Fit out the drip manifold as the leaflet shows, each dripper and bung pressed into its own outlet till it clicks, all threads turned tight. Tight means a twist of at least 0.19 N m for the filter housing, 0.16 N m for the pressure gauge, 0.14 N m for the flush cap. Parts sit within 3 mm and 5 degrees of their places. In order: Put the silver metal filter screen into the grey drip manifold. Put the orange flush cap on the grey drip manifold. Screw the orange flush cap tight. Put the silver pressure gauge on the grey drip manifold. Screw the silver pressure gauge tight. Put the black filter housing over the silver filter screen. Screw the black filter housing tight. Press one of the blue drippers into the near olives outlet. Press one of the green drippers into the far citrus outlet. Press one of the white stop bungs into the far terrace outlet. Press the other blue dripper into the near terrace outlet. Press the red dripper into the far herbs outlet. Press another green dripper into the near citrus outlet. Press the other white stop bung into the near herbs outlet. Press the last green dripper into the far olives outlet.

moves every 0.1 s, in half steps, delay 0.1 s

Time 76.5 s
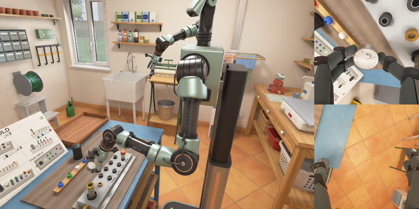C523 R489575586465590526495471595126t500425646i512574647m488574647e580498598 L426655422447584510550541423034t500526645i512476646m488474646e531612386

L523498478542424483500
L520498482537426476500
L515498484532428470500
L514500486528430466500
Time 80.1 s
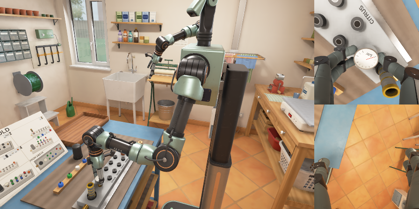C523 R489575586465590526495471595126t500425646i512574647m488574647e580498598 L437664412501600500541500409034t500526645i512476646m488475646e513610389

L497498500500518503500t500501500i500499500m500499500
L498500499500458500500t500502500i500498500m500498500
L498500499500412500500t500502500i500497500m500497500
L500500500500390500500i500498500
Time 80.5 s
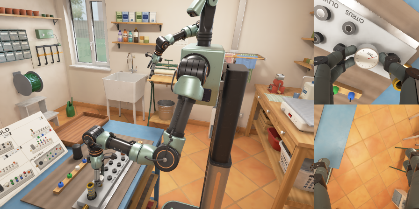C523 R489575586465590526495471595126t500425646i512574647m488574647e580498598 L437664412500600500525500403037t500529646i512475646m488474646e513610389

L504498501500388500500m500499500
L504496501500388500500
L504498501500386500500
L503498500500388500500i500498500
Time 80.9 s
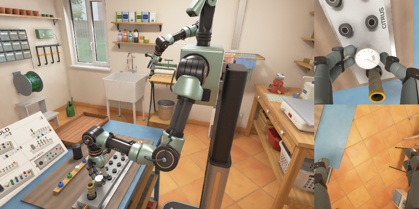C523 R489575586465590526495471595126t500425646i512574647m488574647e580498598 L437664412500600500588500452041t500530646i512473646m488472646e513610389

L501498498500386500500
L500498500500386500500m500499500
L500500500500394500500t500495499i500504500m500503500
L503500500500434500500m500504500
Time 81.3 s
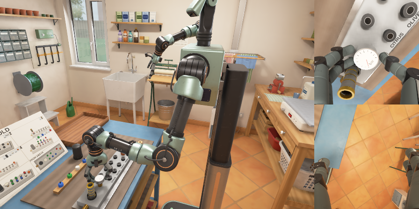C523 R489575586465590526495471595126t500425646i512574647m488574647e580498598 L437664412500600500595500532042t500530646i512471646m488472646e513611390

L503498500500474500500t500495500i500505500
Lt500501500i500505500m500499500
L501498498500506500500t500497499i500503499m500503499
L501498498502546501500t500490497i500507498m500508498
